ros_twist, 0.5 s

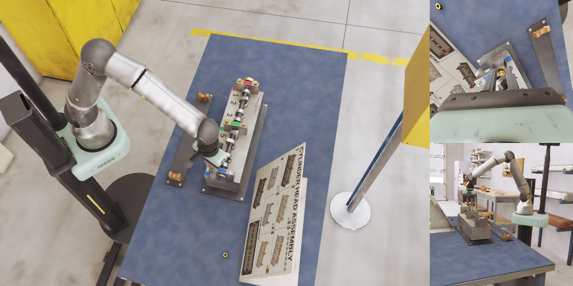R 316 -425 179, 0 0 -100, -26 96 0, 21. Base. Camera 64 -971 1347, 23 46 -86, 83 -55 -7

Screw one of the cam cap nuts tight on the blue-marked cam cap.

twist: {linear: {x: -0.001, y: 0.000, z: 0.000}, angular: {x: 0.01, y: 0.00, z: 0.63}}
gripper: {position: 0.000}
cmd_vel: {linear: {x: 0.000, y: 0.000}, angular: {z: 0.000}}
